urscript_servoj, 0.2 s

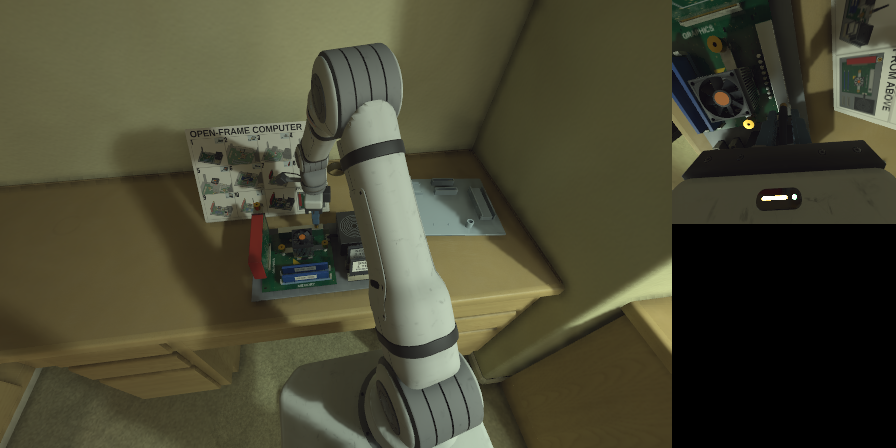R joints -9 41 103 0 36 -71, 593 85 96, 0 0 -100, 98 -19 0, 20. Torso joints 514. Camera -1 136 778, 63 -12 -77, -19 -98 0
servoj([-0.1559, 0.7218, 1.7937, 0.0083, 0.6290, -1.2308])
rq_move(209)
set_torso([0.514])

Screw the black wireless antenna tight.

servoj([-0.1558, 0.7227, 1.7929, 0.0084, 0.6292, -1.2311])
rq_move(233)
